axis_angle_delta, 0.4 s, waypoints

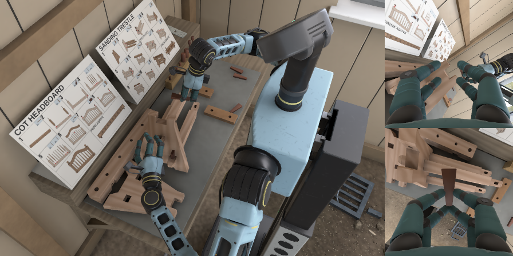R 407 -140 291, 21 11 -97, 37 -93 -2, 12, tips 18 -13 131, 19 15 131, -19 6 130, -19 -6 130. L 440 101 295, 56 -83 2, -50 -32 81, 29, tips 19 23 131, 19 -23 131, -19 -23 131, -19 23 131. Base. Camera 37 609 1201, 26 -55 -80, -91 -42 0

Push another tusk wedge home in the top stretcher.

right position: 1.7 12.2 2.2; rotation: 0.27 -0.40 0.87 16.0; gripper: 0.0; thumb: 0.0 0.9 -0.3; index: 0.0 -1.4 -0.5; middle: 0.0 -0.8 -0.4; ring: 0.0 0.9 -0.4
left position: 1.0 0.8 3.3; rotation: -0.47 0.77 0.42 12.3; gripper: 2.9; index: 0.0 0.0 0.0; middle: 0.0 0.0 0.0; ring: 0.0 0.0 0.0
base: 0.0 0.0 0.0
